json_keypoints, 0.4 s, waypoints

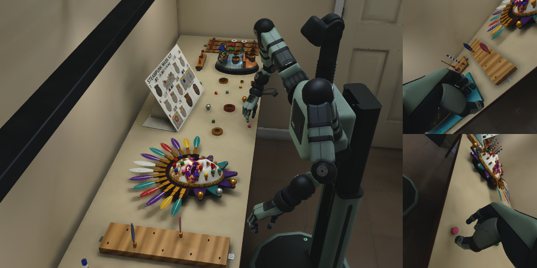R 215 -416 49, -1 -1 -100, 72 70 -1, 19, tips 13 17 104, 13 61 105, 6 36 62, -8 34 55. L 353 436 241, 0 1 -100, -98 18 0, 27, tips 13 -20 104, 18 -58 105, 3 -59 105, -10 -59 102. Base. Camera 615 1317 1249, -7 -80 -59, -99 10 -1
{"right": {"points": [215.9, -415.0, 169.4, 201.2, -429.9, 49.7, 229.3, -402.6, 49.2], "thumb": [12.8, 16.9, 104.4], "index": [12.6, 61.2, 105.2], "middle": [5.6, 36.1, 62.4], "ring": [-8.4, 33.6, 55.3]}, "left": {"points": [352.8, 435.6, 360.9, 329.9, 440.5, 241.0, 375.6, 432.1, 240.9], "thumb": [12.6, -19.6, 104.3], "index": [17.6, -58.4, 105.3], "middle": [3.0, -59.1, 104.9], "ring": [-10.4, -59.0, 102.0]}, "base": [0.0, 0.0, 0.000]}

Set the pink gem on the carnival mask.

{"right": {"points": [218.4, -411.0, 150.0, 206.9, -423.8, 30.2, 230.4, -401.0, 29.9], "thumb": [12.8, 21.9, 104.4], "index": [12.6, 56.2, 105.2], "middle": [5.5, 36.1, 62.5], "ring": [-8.4, 33.6, 55.4]}, "left": {"points": [352.7, 436.3, 360.7, 329.9, 441.0, 240.8, 375.4, 432.7, 240.7], "thumb": [12.6, -19.3, 104.3], "index": [17.6, -58.9, 105.3], "middle": [3.0, -59.2, 104.8], "ring": [-10.3, -59.1, 102.6]}, "base": [0.1, 0.1, 0.000]}
